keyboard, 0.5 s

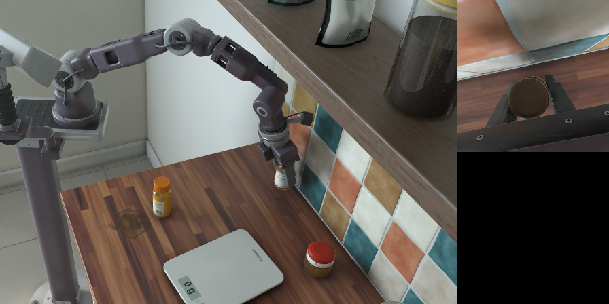R 218 891 968, 31 94 15, 44 0 -90, 41. Camera 952, 5 65 76, 100 -8 0

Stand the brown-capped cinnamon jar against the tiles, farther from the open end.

> a1 f25 x5
